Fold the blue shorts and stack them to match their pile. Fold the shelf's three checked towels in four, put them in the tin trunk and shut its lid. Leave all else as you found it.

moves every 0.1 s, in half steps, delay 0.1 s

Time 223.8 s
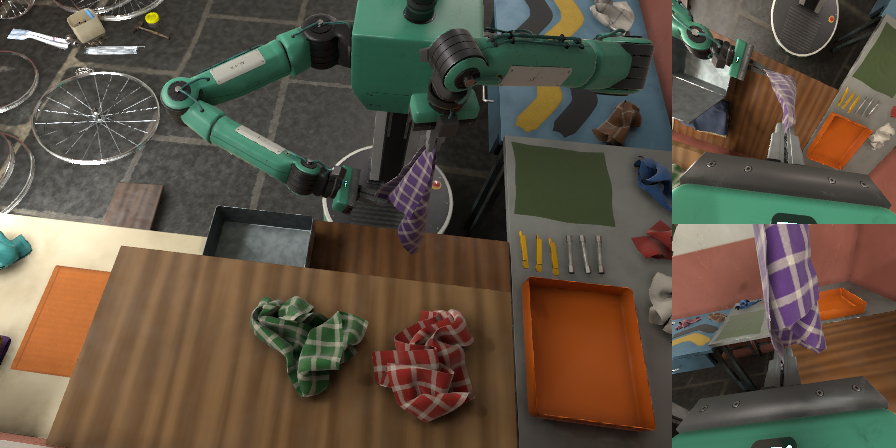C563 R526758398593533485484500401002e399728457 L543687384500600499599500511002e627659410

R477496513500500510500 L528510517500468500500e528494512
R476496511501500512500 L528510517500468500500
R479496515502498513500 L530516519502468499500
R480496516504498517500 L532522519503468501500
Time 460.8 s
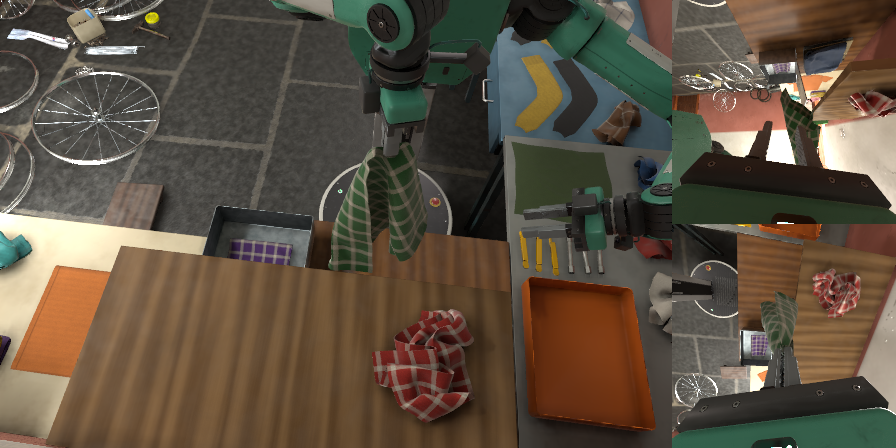C563 R514638348502599489513489401003e447602417 L582695346416550520468483407034e686690405

R525498522499524477500e477512501 L498496501518486516500
R521498520498522479500e479510505 L497496499517486515500
R520498518498518482500 L498496501516488513500
R516498516498514487500 L499498503512492511500
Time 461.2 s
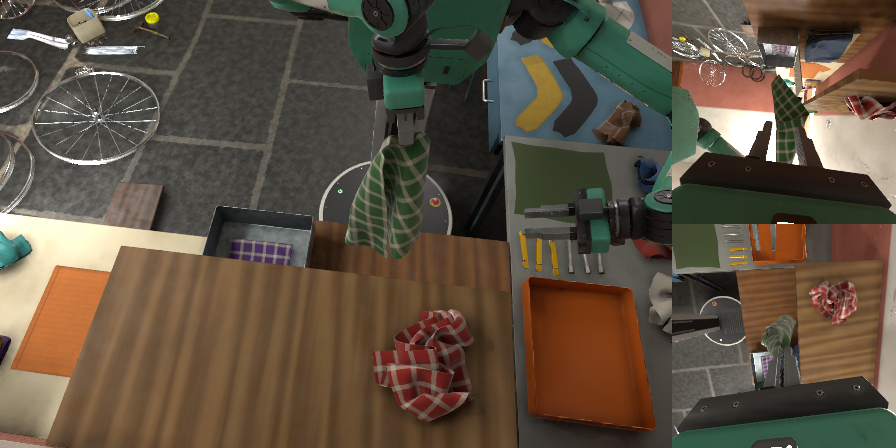C563 R520638352516598486494487401003e442603419 L582695346409537517480494402034e688692409

R511498512499510491500 L499496503507494507500
hold
R498498504
R498498504499500498500 L497498502500500500500
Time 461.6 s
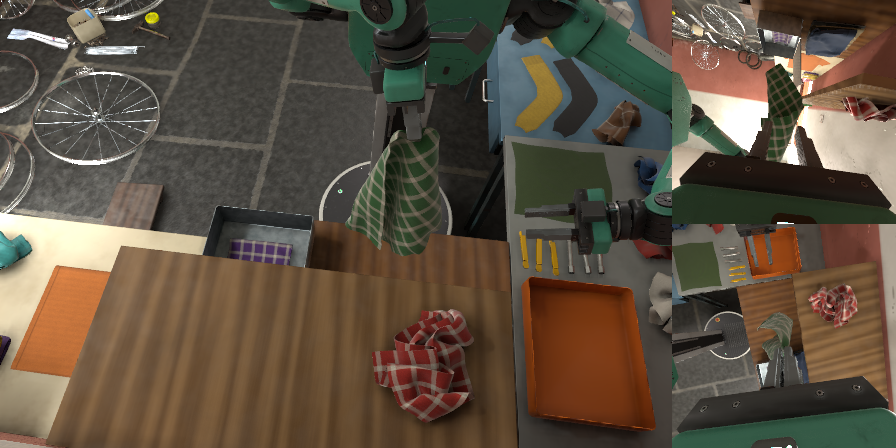C563 R523638354521596484485487402003e440603420 L582694346406531515485500401034e689692411

hold
hold
hold
hold
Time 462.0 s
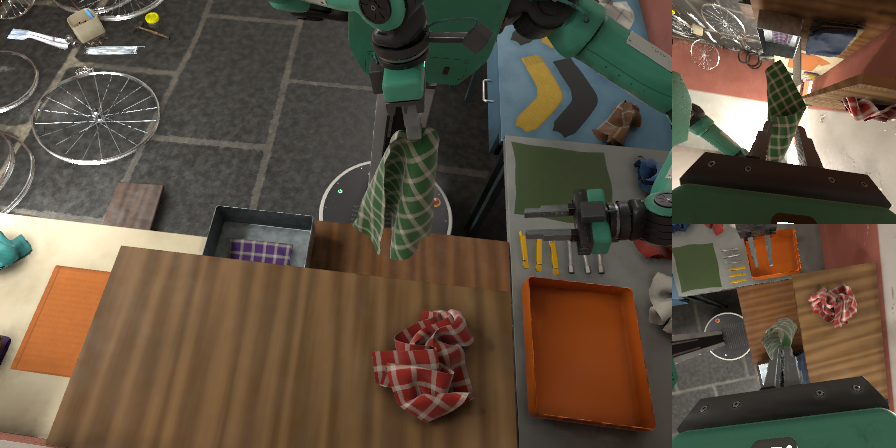C563 R523638354522596483485487402003e440603420 L582694346406531515485500401034e689693411

hold
B494500500
B482500500
R497496509 L498496508500500500500 B467501500
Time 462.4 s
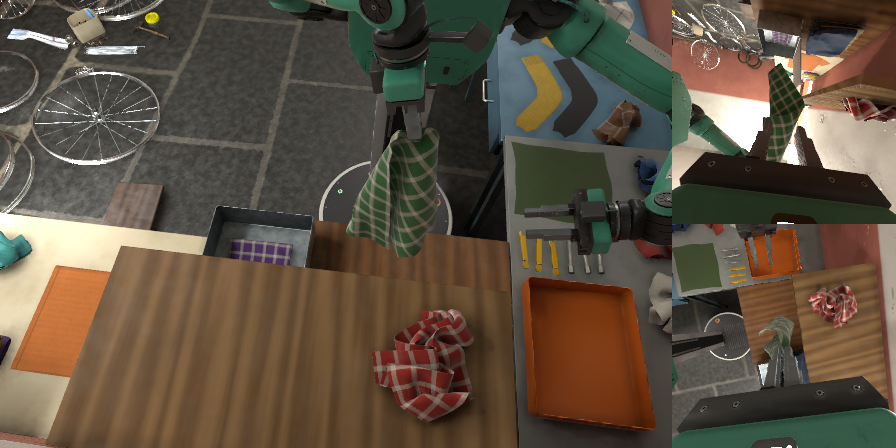C563 R523638354522596484485487402003e440603421 L582695346406531515485500401034e690692412

B454501501
B445501501
B443501501
B445502501
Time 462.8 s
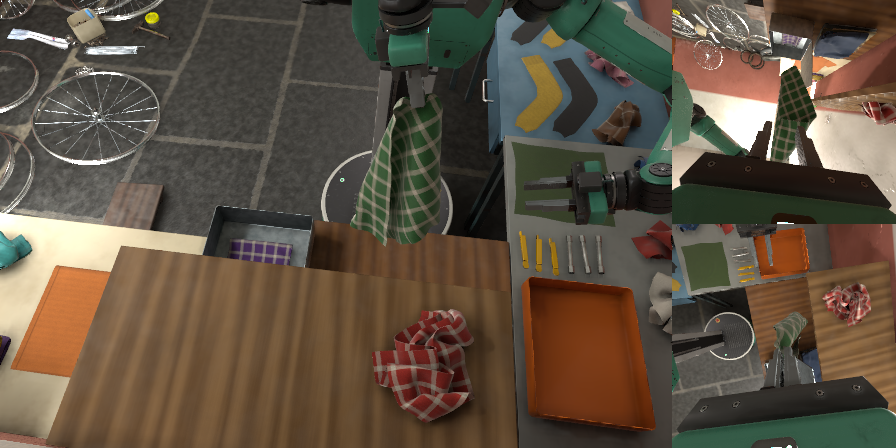C563 R527637373522596483485486402003e443603439 L586694365406531515485500401034e693692431

B454501501
B466501500
B481500500
hold
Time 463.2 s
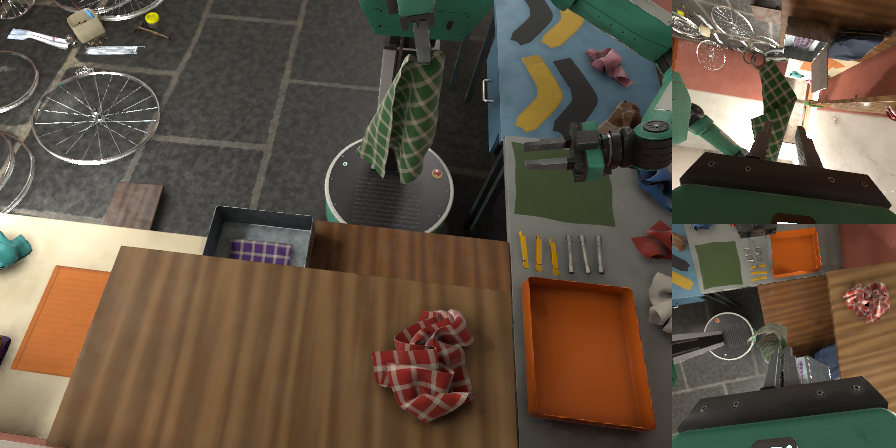C563 R531637394522596483485486402003e447604458 L590694385406530514485500401034e696693449

hold
hold
hold
hold
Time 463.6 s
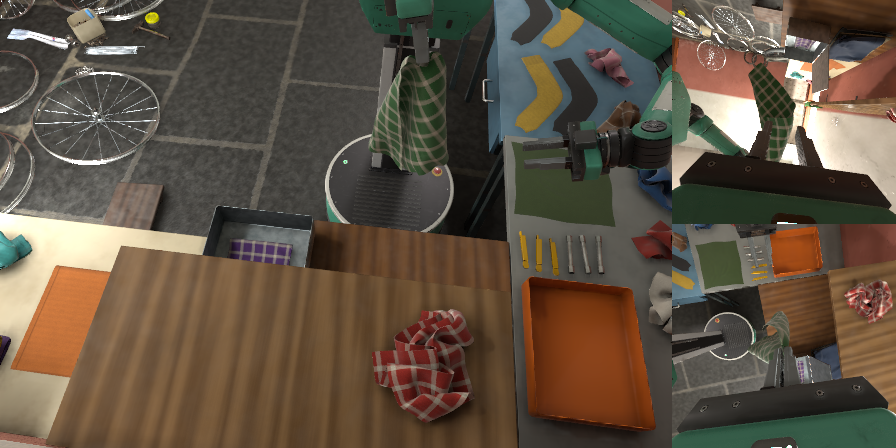C563 R530639392522596484485487402003e447604459 L589695385406531514485500401034e696693451

hold
hold
hold
hold
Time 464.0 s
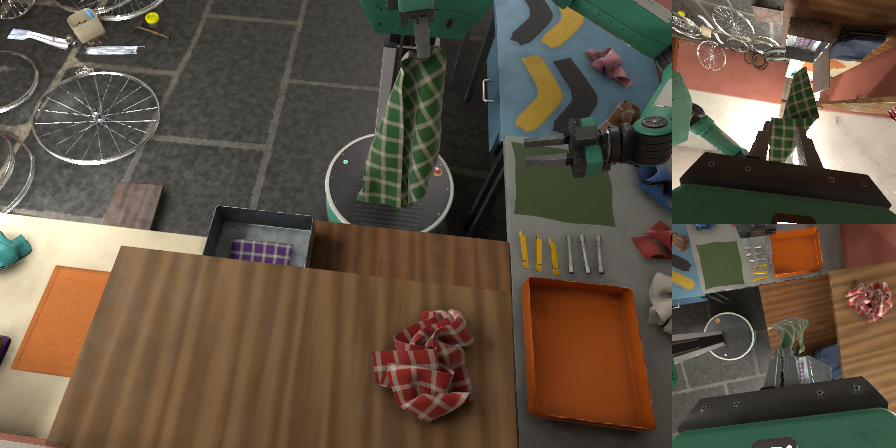C563 R531637395522596483485486402003e447603460 L590694386406531514485500401034e697692451

hold
L499498506
R498502508e502508496 L499502506e498508497
R497514507e502518496 L498514504e497518495
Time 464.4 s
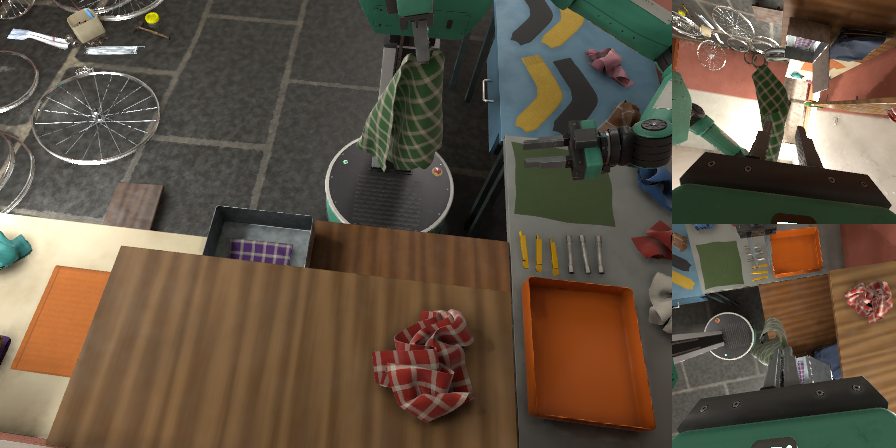C563 R531638394522596484485487402003e447603459 L590695386406531514485500401034e697693451

R497526502e502530496 L497526502e497530495
R497534499e504538495 L498534501e497540495
R498542501e502544496 L498542501e498546497
R498550504e499548496 L498548504e498548497
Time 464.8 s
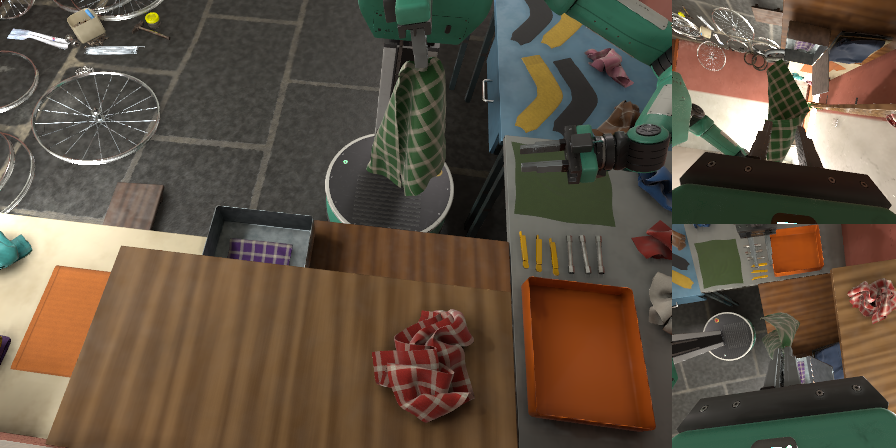C563 R531643394522596484485487402003e447609459 L590700386406531514485500401034e697698451

R496550505e498550494 L498550504e496548498
R496544505e501546494 L498544504e498546497
R498540504e502544496 L498540504e497544495
R499540503e504544495 L498538504e497544495
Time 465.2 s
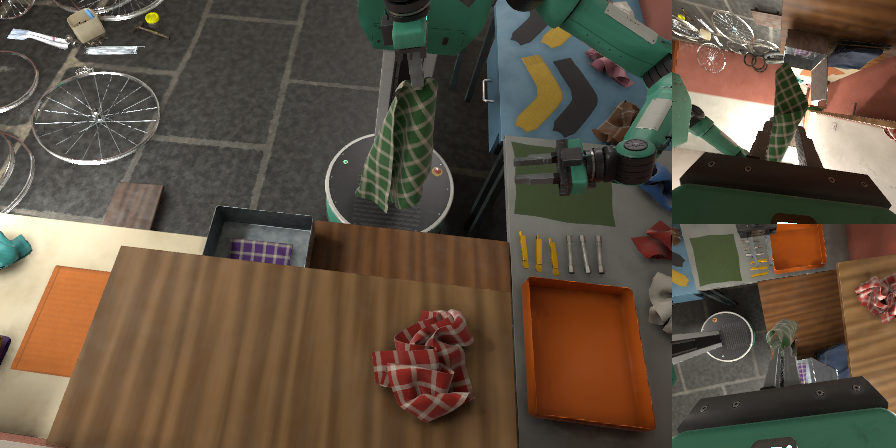C563 R531654394522596484485487402003e446618459 L590711386406531514485500401034e697708452

R499538503e504544495 L499536503e497544495
R497538502e502544496 L498538501e497544495
R497540502e502544496 L497542502e497544495
R498540504e502544496 L498540504e497544495
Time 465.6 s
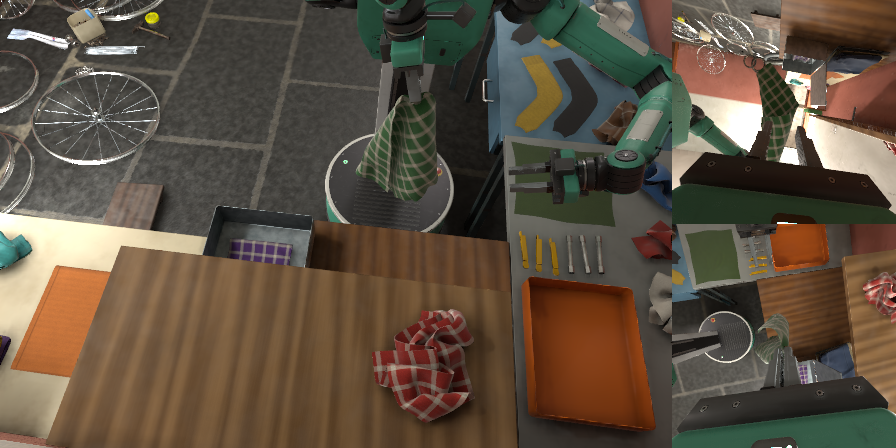C563 R531663394522596484485487402003e446627459 L590720386406531514485500401034e697717452

R498540504e502544496 L498538504e498544497
R498538504e503544498 L498538504e498544497
R497542502e502546496 L498542504e497546495
R498542504e502546496 L498542501e497546495
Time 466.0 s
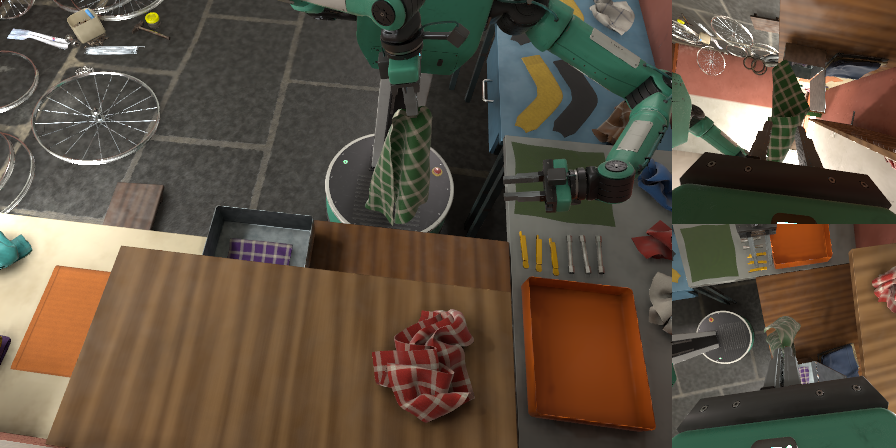C563 R531672394522596483485487402003e446636459 L590729386406531514485500401034e697726452

R498540504e502544496 L498540501e497546495
R498538504e502544496 L498538504e498544497
R498538504e502544496 L498538504e498544497
R497540502e502544496 L499538503e497544495
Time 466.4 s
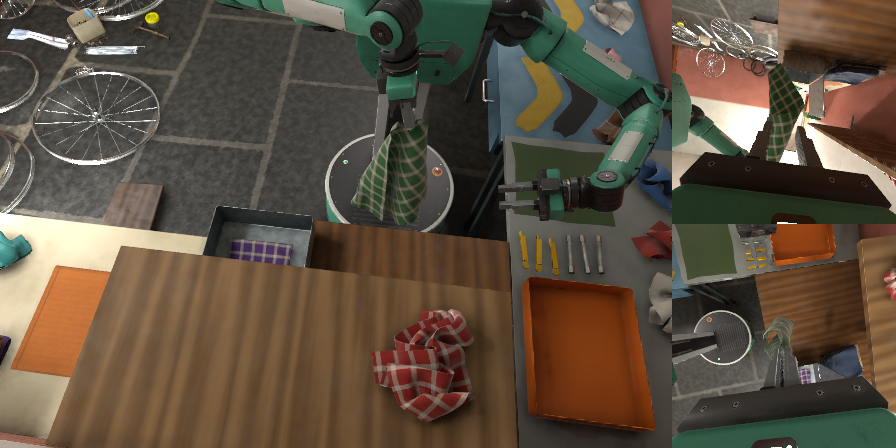C563 R531681394522596484485487402003e446646459 L590738386406531514485500401034e697735452

R497540502e502544496 L498538501e497544495
R498540504e502544496 L498540501e498544497
R498538504e503542498 L497538502e498544497
R499530503e506540498 L498530504e497540495
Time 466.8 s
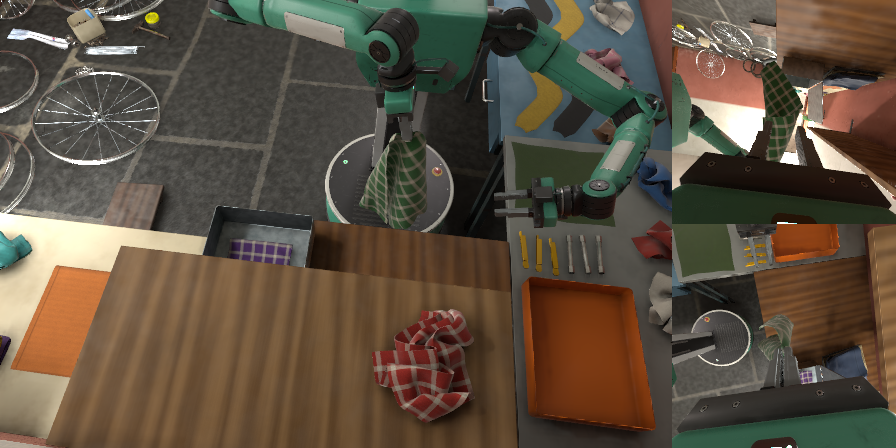C563 R531690394522596484485487402003e446655459 L590747386406531514485500401034e697744451

R499518503e506532498 L498520504e497532495
R498508504 L499508503
hold
hold
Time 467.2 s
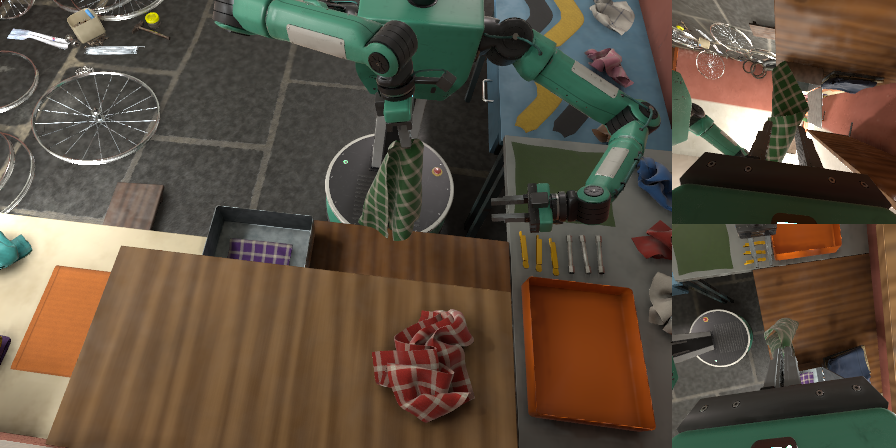C563 R531695394522596484485487402003e447661459 L590752386406531514485500401034e697750451

hold
hold
hold
hold
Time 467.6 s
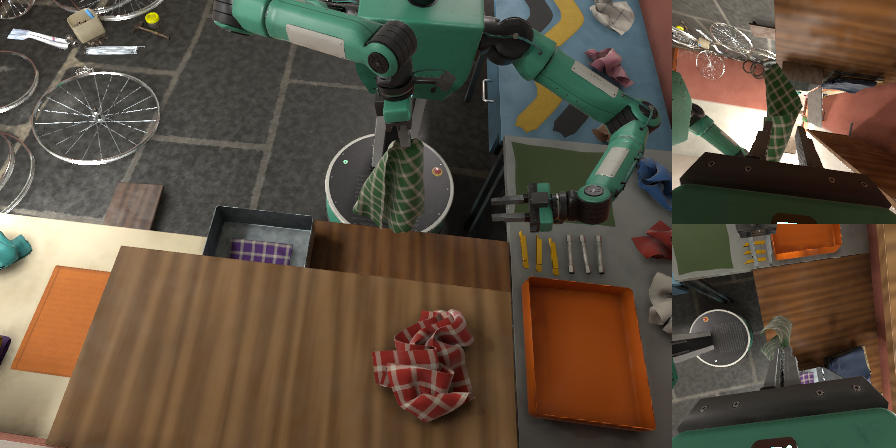C563 R531695394522596483485487402003e447661459 L590752386406531514485500401034e697750451

hold
hold
hold
hold
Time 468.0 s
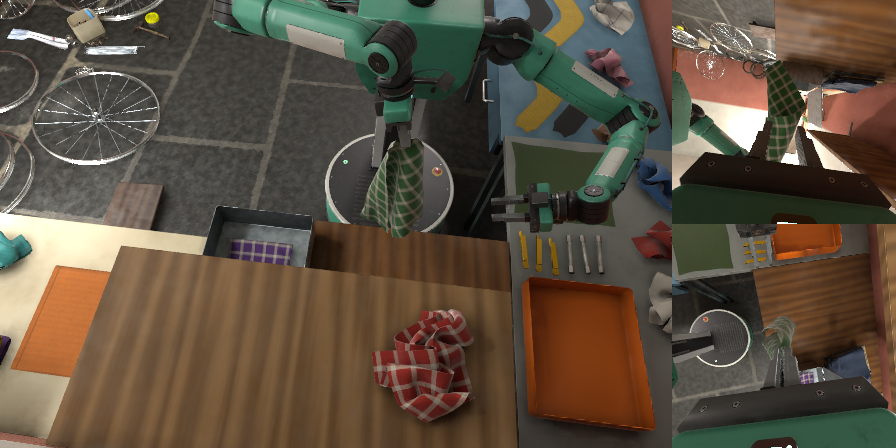C563 R531695394522596484485487402003e447661459 L590752386406531514485500401034e697750451

hold
hold
hold
hold
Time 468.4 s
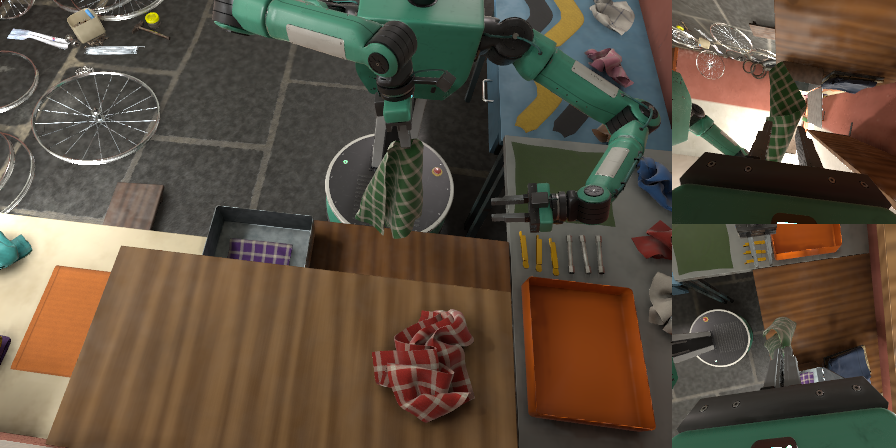C563 R531695394522596484485487402003e447661459 L590752386406531514485500401034e697750451

hold
hold
hold
hold
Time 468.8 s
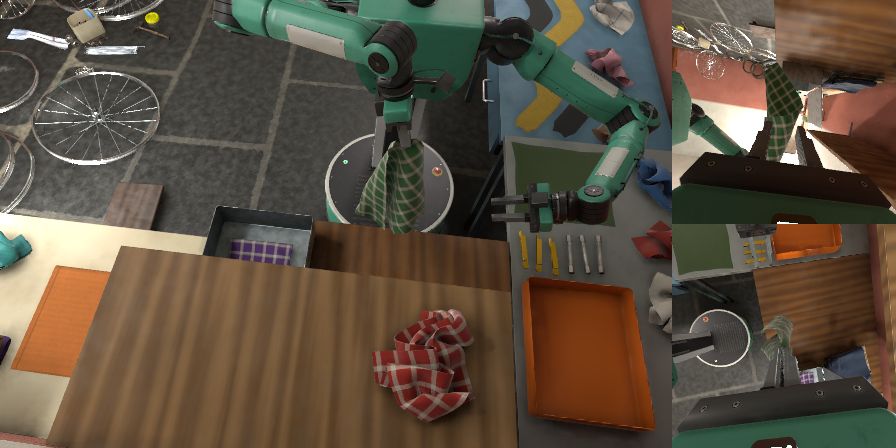C563 R531695394522596484485487402003e447661459 L590752386406531514485500401034e697750451

hold
hold
hold
hold
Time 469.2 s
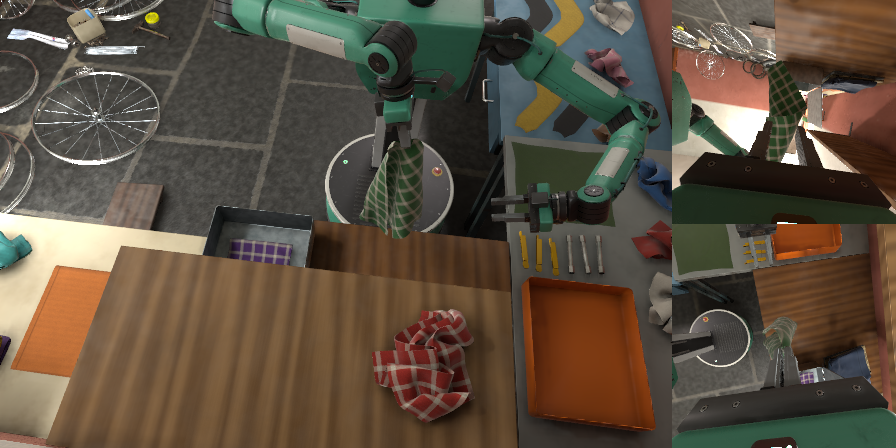C563 R531695394522596484485487402003e447661459 L590752386406531514485500401034e697750451

hold
hold
hold
hold
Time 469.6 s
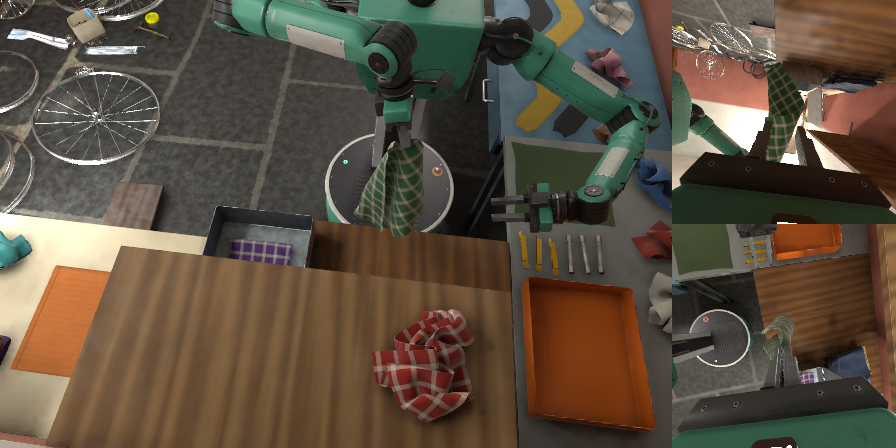C563 R531695394522596484485487402003e447661459 L590752386406531514485500401034e697750451

hold
hold
hold
hold
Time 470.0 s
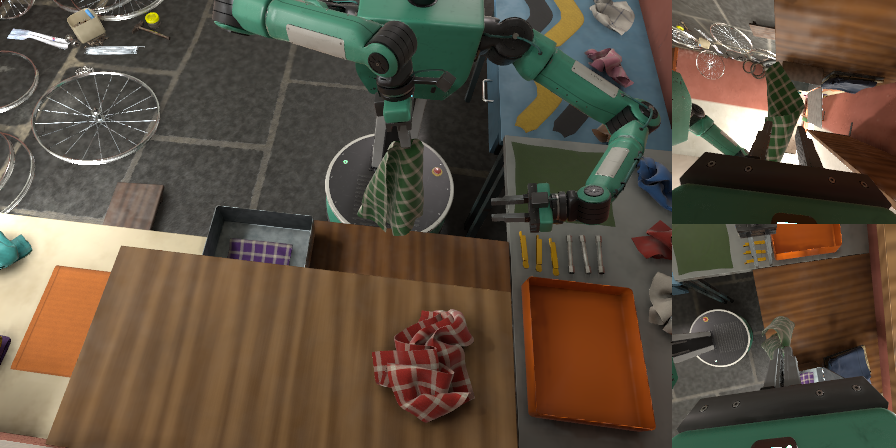C563 R531695394522596484485487402003e447661459 L590752386406531514485500401034e697750451

hold
hold
hold
hold
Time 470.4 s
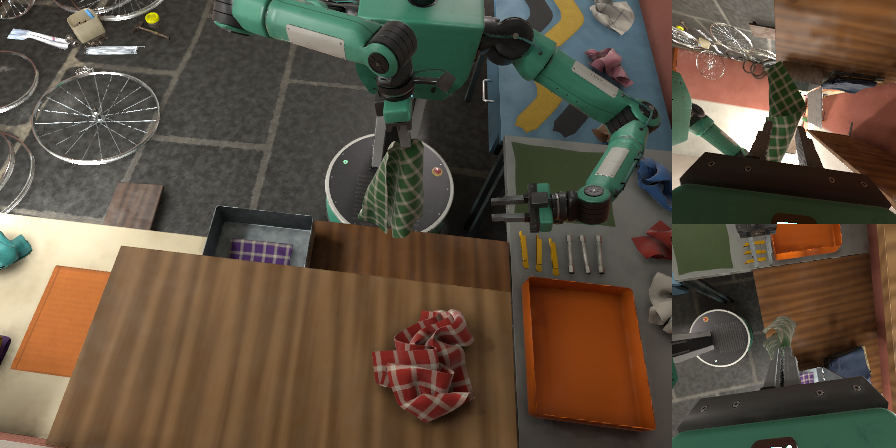C563 R531695394522596484485487402003e447661459 L590752386406531514485500401034e697750451

hold
hold
hold
hold
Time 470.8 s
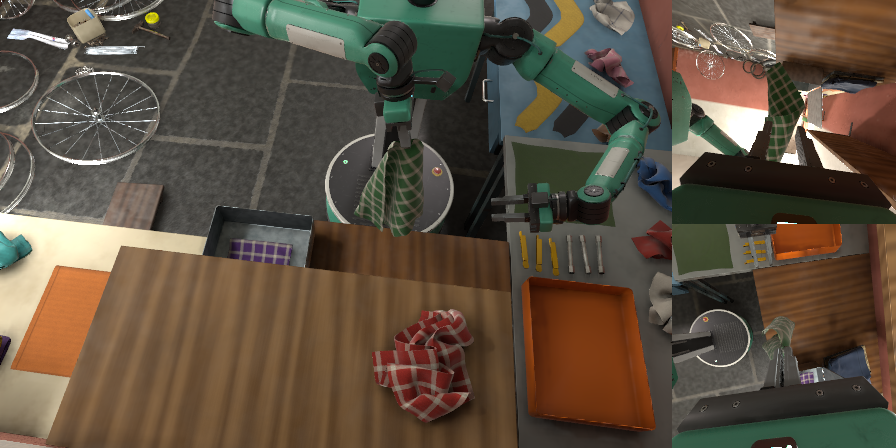C563 R531695394522596484485487402003e447661459 L590752386406531514485500401034e697750451

hold
hold
hold
hold
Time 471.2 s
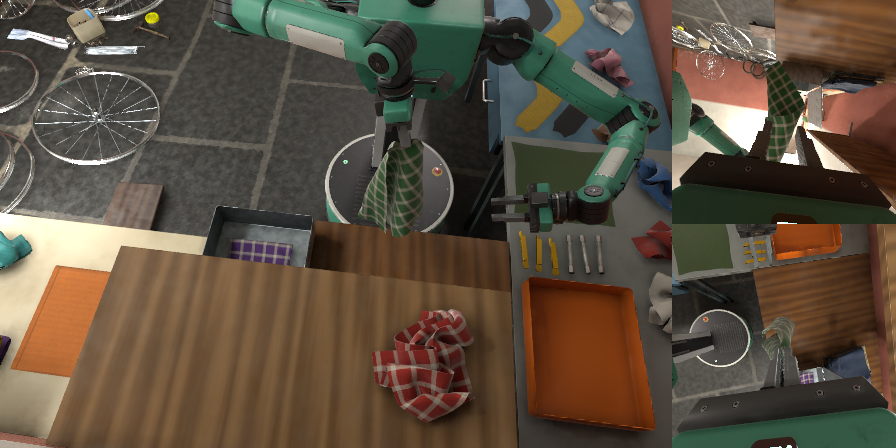C563 R531695394522596484485487402003e447661459 L590752386406531514485500401034e697750451

hold
hold
hold
hold
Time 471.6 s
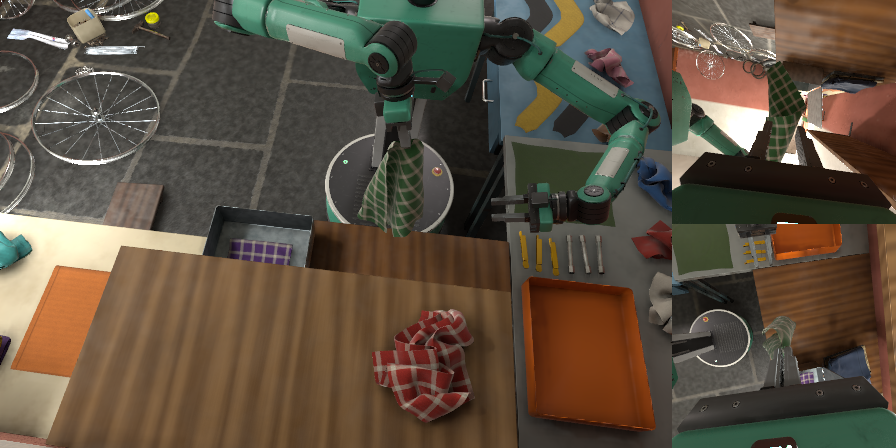C563 R531695394522596484485487402003e447661459 L590752386406531514485500401034e697750451

hold
hold
hold
hold
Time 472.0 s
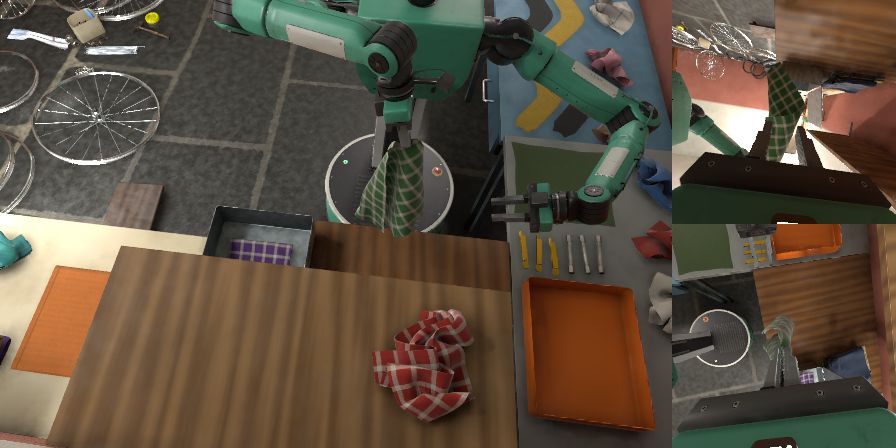C563 R531695394522596484485487402003e447661459 L590752386406531514485500401034e697750451

hold
hold
hold
hold
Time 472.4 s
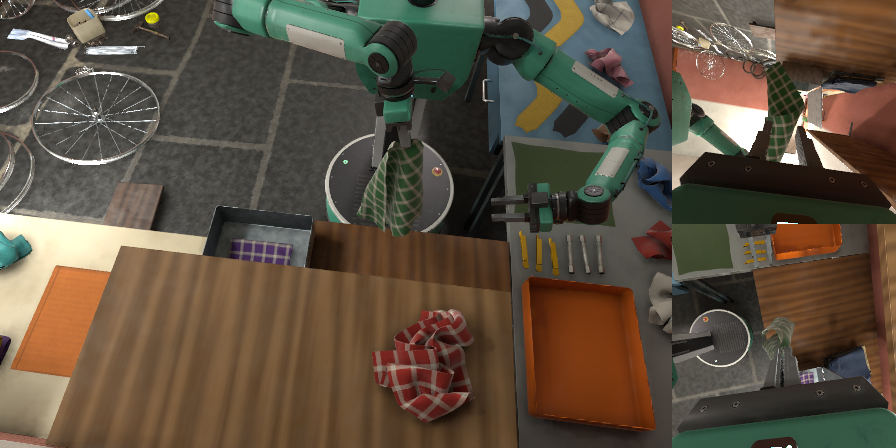C563 R531695394522596484485487402003e447661459 L590752386406531514485500401034e697750451

hold
hold
hold
hold
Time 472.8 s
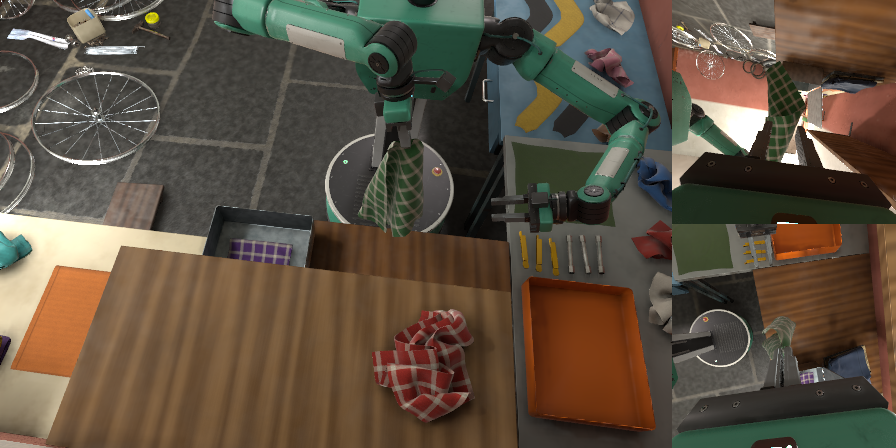C563 R531695394522596484485487402003e447661459 L590752386406531514485500401034e697750451

hold
hold
hold
hold
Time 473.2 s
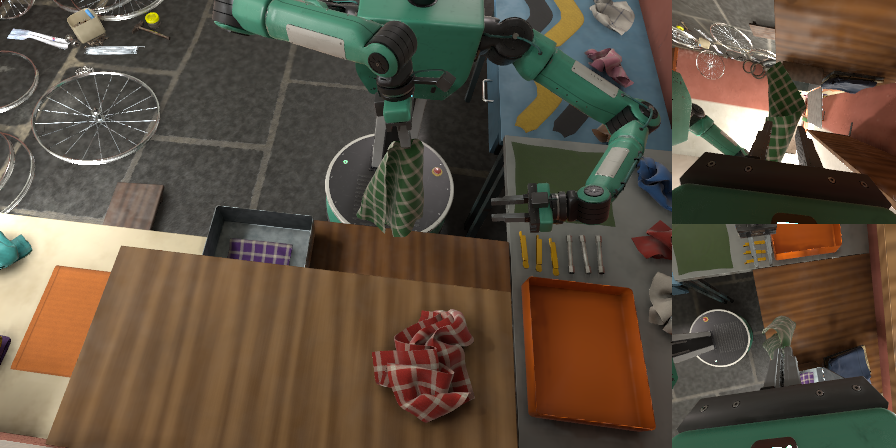C563 R531695394522596484485487402003e447661459 L590752386406531514485500401034e697750451

hold
hold
hold
hold
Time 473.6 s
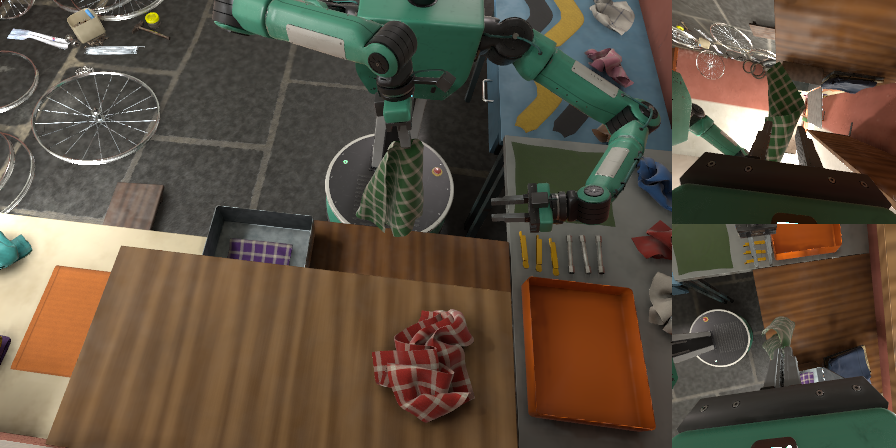C563 R531695394522596484485487402003e447661459 L590752386406531514485500401034e697750451

hold
R498498504500508500500 L495496503
R499498503500516500500 L491496504500498500500
R499498503500522500500 L488494503499496503500
R501498504503530501500 L485494503499496503500
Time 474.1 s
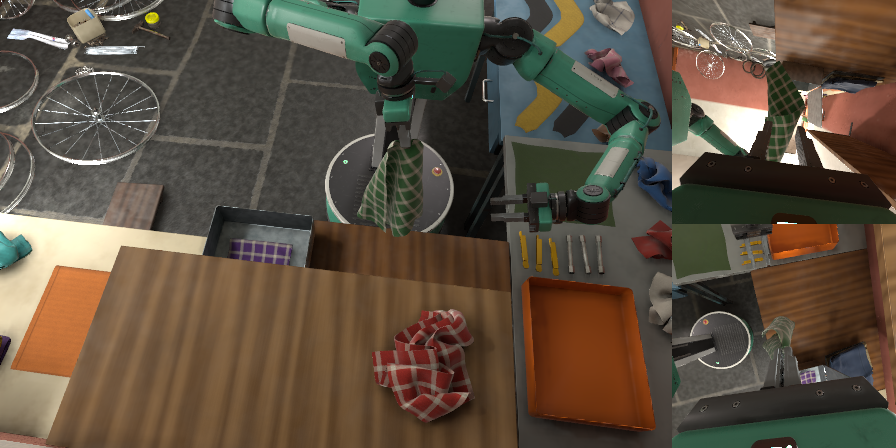C563 R531695394521596482480487403003e447660460 L589752386406530514485500401034e697750451

R499498506503534501500 L483492504498496501500
R499498506501534502500 L483492504498494501500
R499498506501532502500 L485492506501494502500
R501498504503532501500 L485492506501496502500
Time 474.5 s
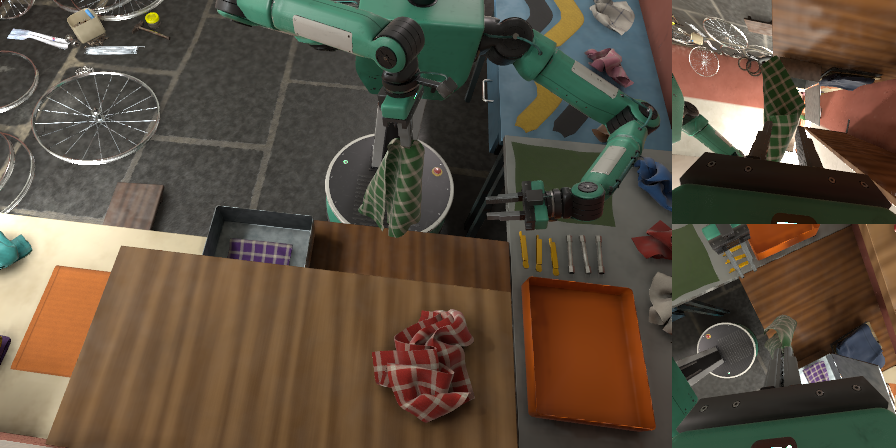C563 R531695395516597480458488410003e450656462 L586751386405529510489499401034e697750451

R499498503503534501500e522480511 L483494504499496503500
R498500504501534502500 L482494502499496503500
R500498507501532502500 L483492504501494502500
R500498507503532501500 L483492507499494503500
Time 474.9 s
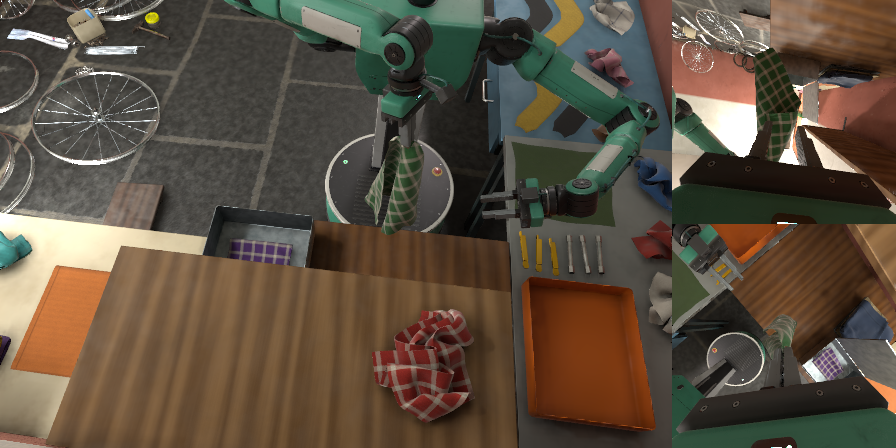C563 R531695395510597478437489423003e454652465 L583750387404527507492500400034e696751451

R499498506503534501500 L483492507499496503500
R499498506501534502500 L483492504499496503500
R499498506501534502500 L484492501
R499498506503534501500 L483494504500496500500
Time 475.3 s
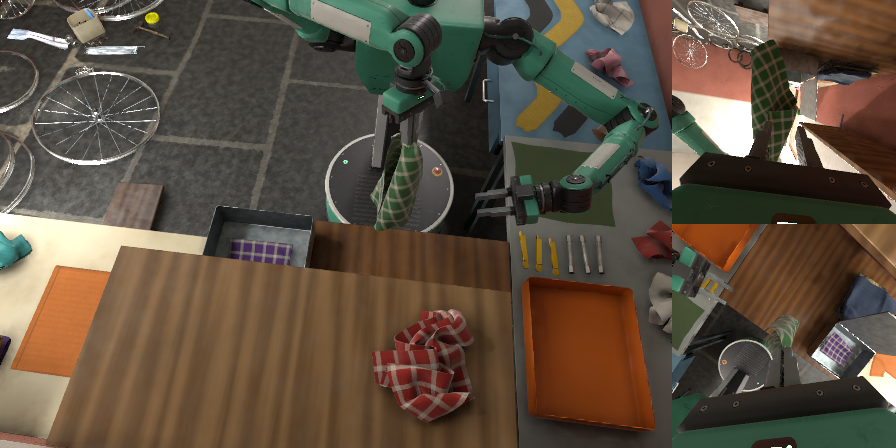C563 R532695395503598478420489441003e458649466 L580748387403525504496500400034e696751451

R502498506502532499500 L483492504501494502500
R499498506500532500500e527486508 L485492506499494503500
R499498506501532502500 L485494506499494503500
R500498507502534499500 L485494506
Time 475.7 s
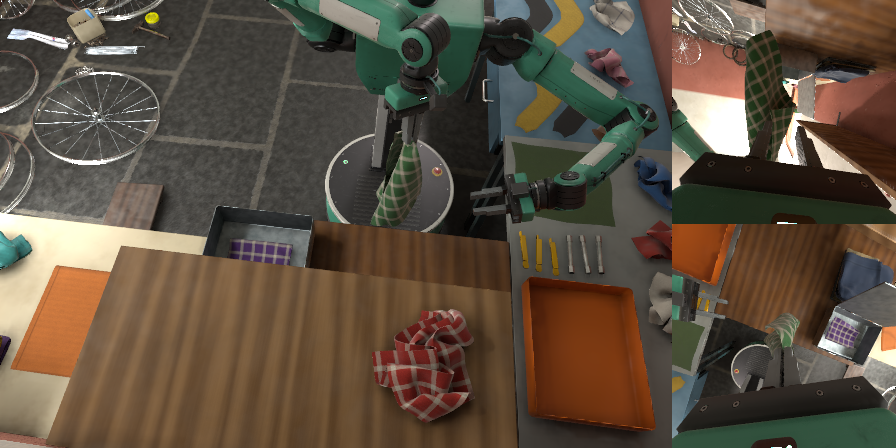C563 R532696396498598479408490462003e463646468 L576747388403524500500500400034e696751450

R501500504502534499500 L483492504498496501500
R498498504502532499500 L482492502499494503500
R498498504502532499500 L483492504
R499498506501534497500 L483492504499496503500
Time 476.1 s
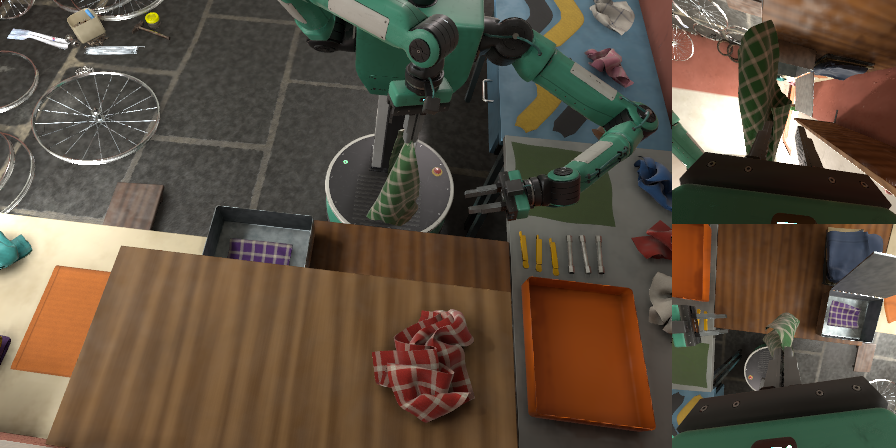C563 R532696396493598482401490486003e468643470 L573746388403523497503500400034e695751450

R501498504501534497500 L483492504498494501500
R499498506502532499500e524492503 L483492504500494500500
R499498506502532499500 L485492506501496502500
R501498504502534499500 L485494506499496503500
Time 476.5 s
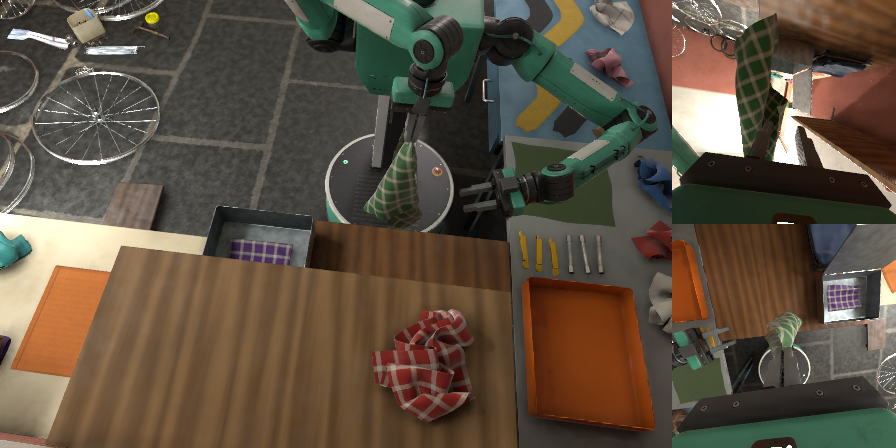C563 R533695397490598485401492510003e472642471 L570745388403522493507499400034e695751449

R501498504501534497500e513504491 L483494504499496503500
R499500506501534497500e503510483 L483492504499496503500
R498500504502532499500 L482492505501494502500
R498498504502532499500 L482492505
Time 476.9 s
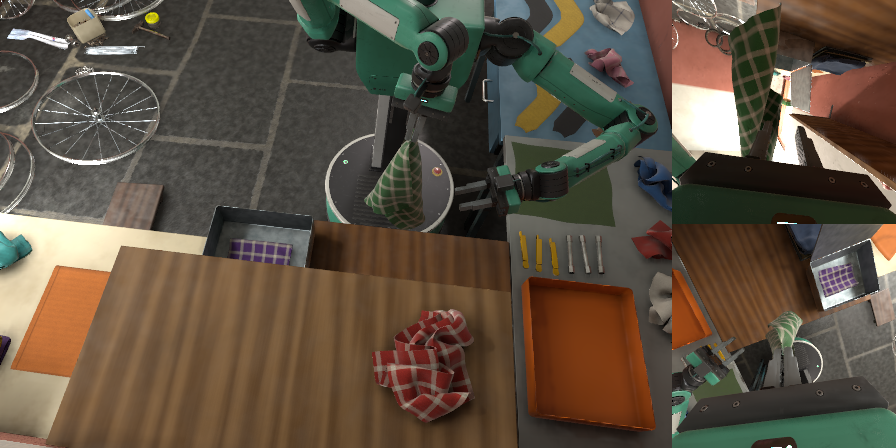C563 R533695397488599489407493535003e474642470 L567744389402519490510500400034e694751448

R502496506501532497500 L486492505499496503500
R500498507501534497500 L486492505499496503500
R499498506502530499500 L483494504498496501500
R498498504502526499500e508506487 L485494503498496501500
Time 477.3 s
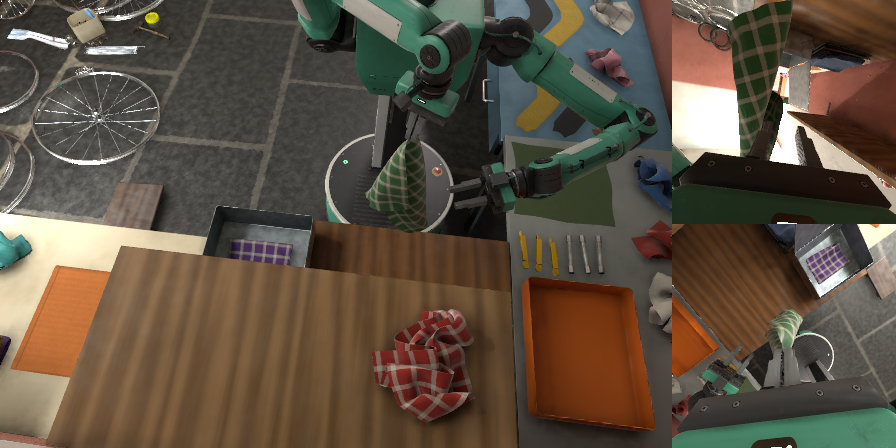C563 R534695398487599493418493557003e477641470 L564743389403518487513500401034e693750446

R499500503502520499500 L489496502
R499500503502512499500e496510483 L492496503500498500500
R499498506500506500500 L495496503500498500500
L498498504
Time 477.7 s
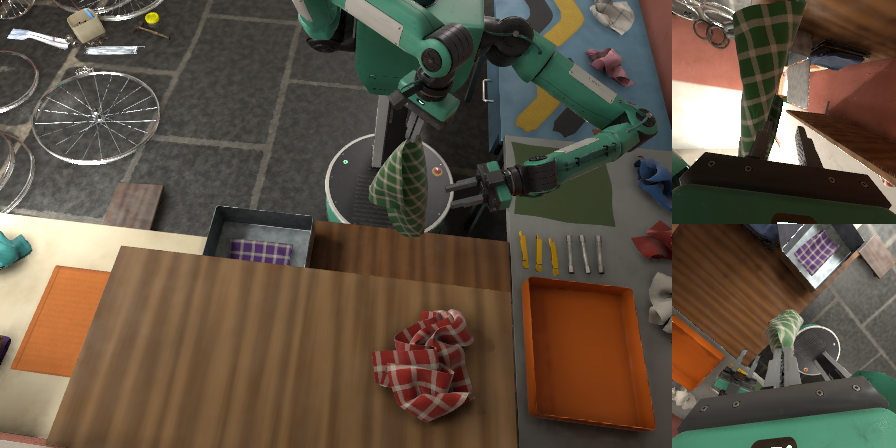C563 R534696398487599496427493568003e478642469 L562742390403517485515500401034e693749445

R498498504
hold
hold
hold
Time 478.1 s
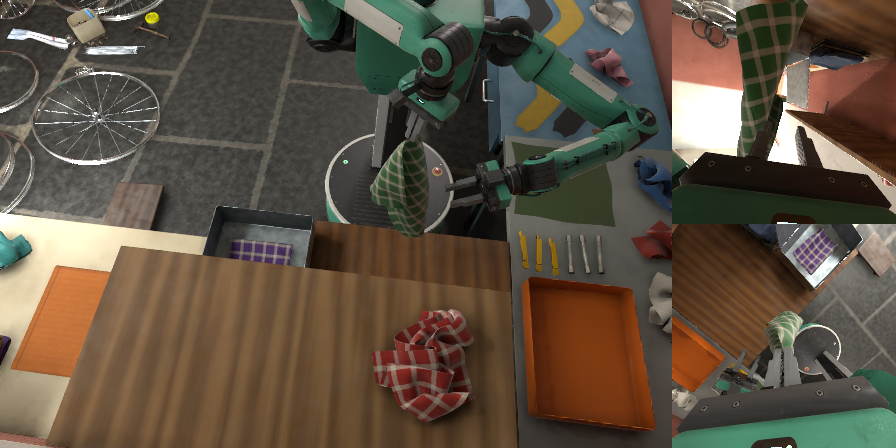C563 R534695398486599496428493569003e477642468 L562742390403517484516500401034e693749445

hold
hold
hold
R497500502
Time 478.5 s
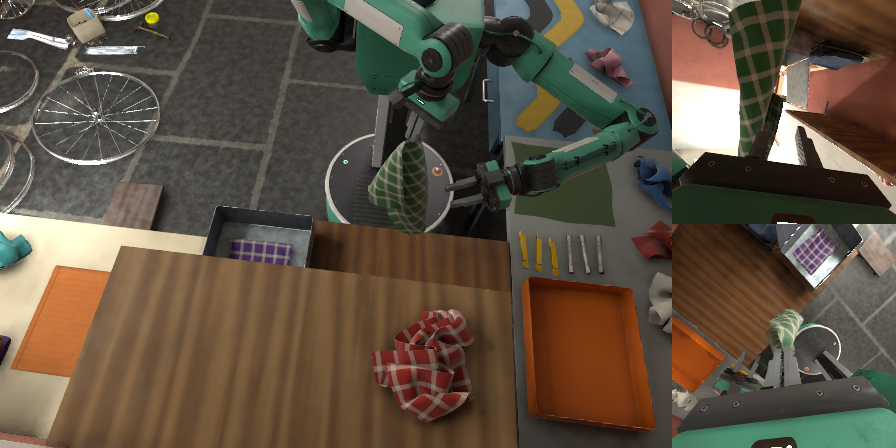C563 R534695398486599496428493569003e477642468 L562742390403517484516500401034e693749445

hold
hold
hold
hold
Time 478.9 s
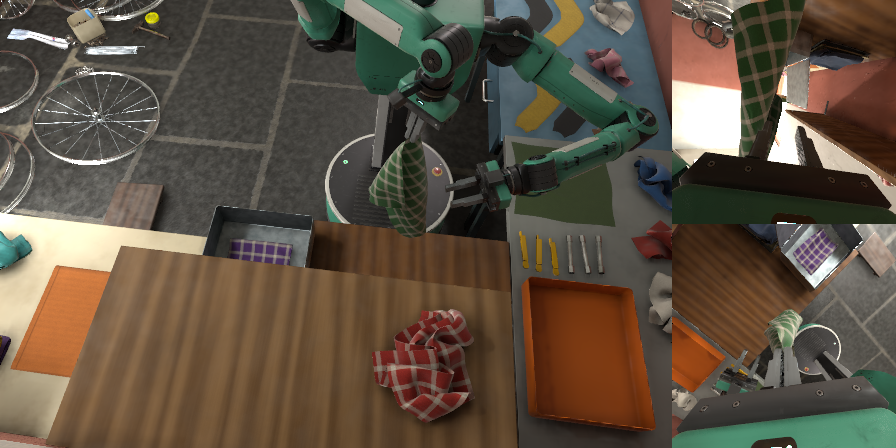C563 R534696398486599496428493569003e477642468 L562742390403517484516500401034e693749445

hold
hold
hold
hold
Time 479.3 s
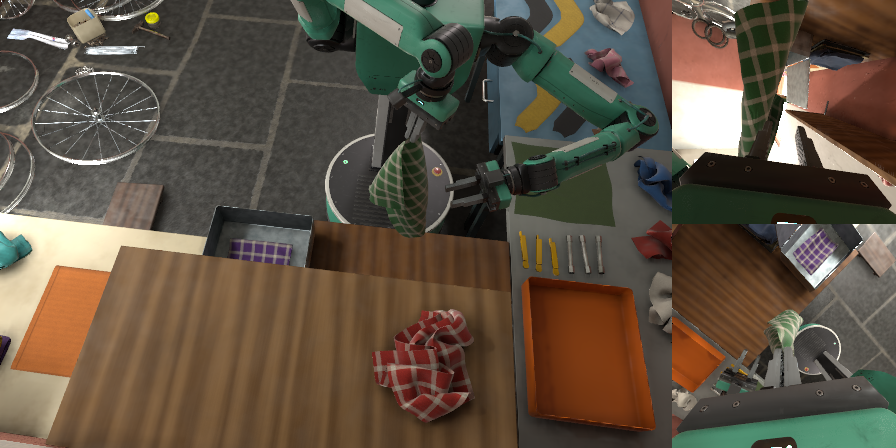C563 R534696398486599496428493569003e477642468 L562742390403517484516500401034e693749445

hold
hold
hold
hold
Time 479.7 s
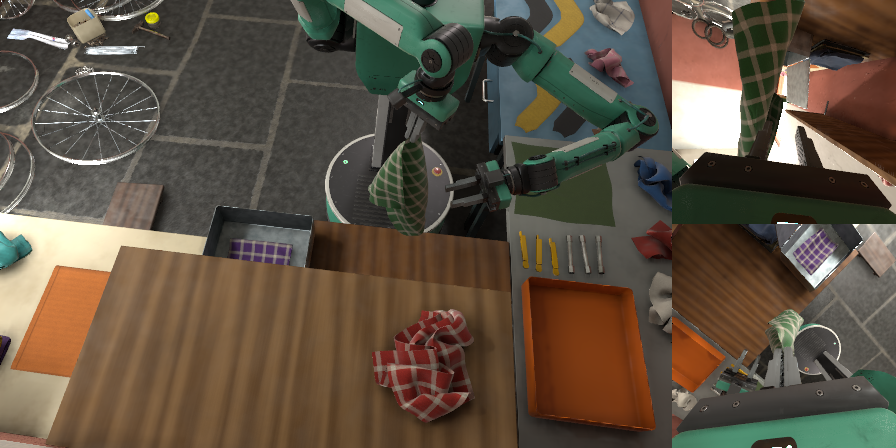C563 R534696398486599496428493569003e477642468 L562742390403517484516500401034e693749445

hold
hold
hold
hold
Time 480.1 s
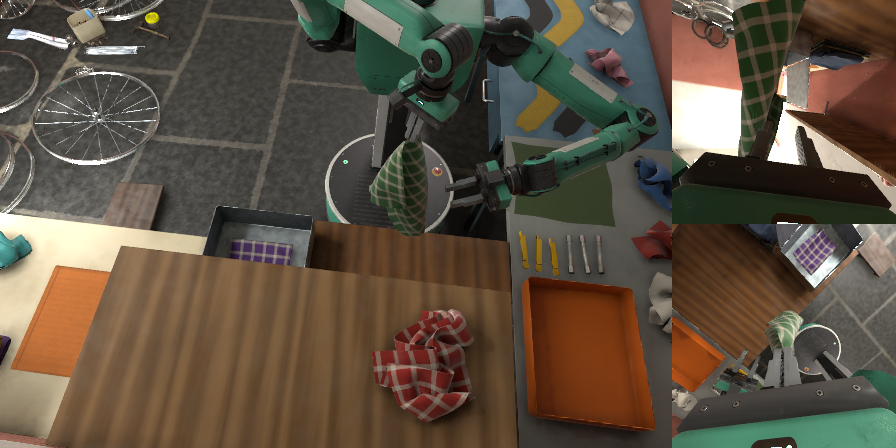C563 R534696398486599496428493569003e477642468 L562742390403517484516500401034e693749445

hold
hold
hold
hold
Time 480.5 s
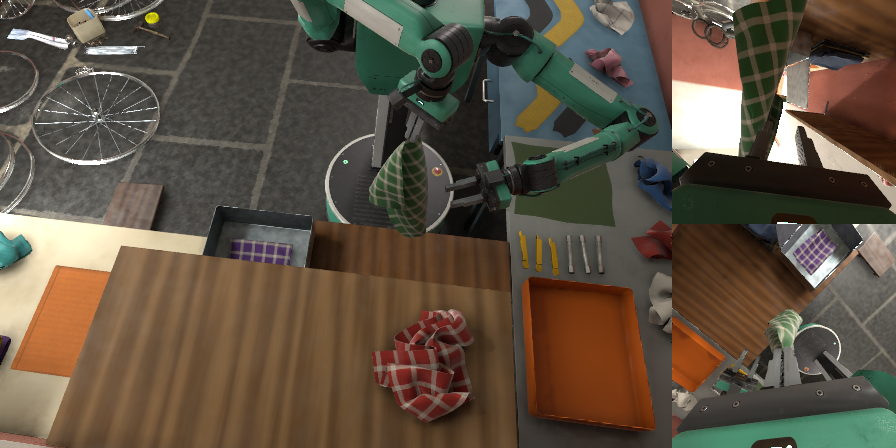C563 R534696398486599496428493569003e477642468 L562742390403517484516500401034e693749445

hold
hold
L490500500500504500500
L479504497500508500497
L467508494501514502500
